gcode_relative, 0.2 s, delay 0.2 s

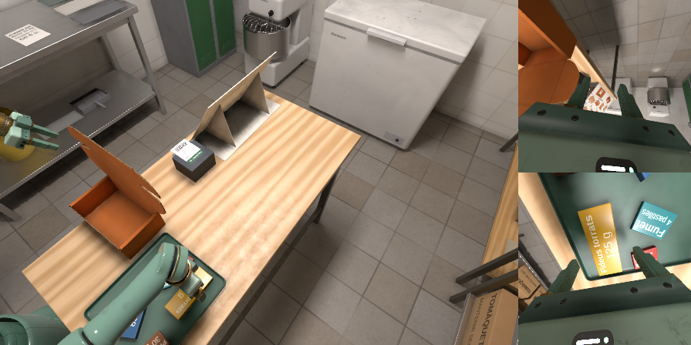R 663 -425 69, -1 1 -100, -14 99 1, 98. L 625 228 205, 58 -23 -78, 36 93 0, 50. Base. Camera 657 -716 911, 42 41 -81, 71 -71 0

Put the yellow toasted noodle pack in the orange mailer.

T1 G91 G1 X0.2 Y-0.2 Z-15.0 A0.0 B0.0 C0.0 S73.8
